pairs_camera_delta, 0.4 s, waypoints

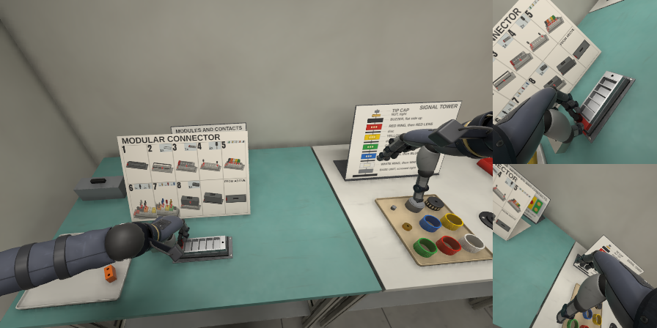R 326 22 443, 0 73 68, -10 -68 73, 96, tips 15 -12 123, 21 106 124, 4 106 125, -13 107 122, -28 104 102. L -201 237 623, 0 74 67, -29 64 -71, 19, tips 15 -30 124, 24 -63 125, 6 -64 125, -10 -40 66, -22 -39 59. Base. Head -6 43. Camera 654, 0 -73 -68

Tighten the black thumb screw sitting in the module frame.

R: position x=+0 y=+0 z=+0 | L: position x=+2 y=+0 z=+1 rotation rx=+0.6 ry=-34.4 rz=-31.7 grip=+1 thumb thumb_x=+0 thumb_y=+0 thumb_z=+0 index index_x=+0 index_y=+0 index_z=+0 middle middle_x=+0 middle_y=+0 middle_z=+0 little little_x=+0 little_y=+0 little_z=+0 | base forward=+0 left=+0 turn_left=+0.0
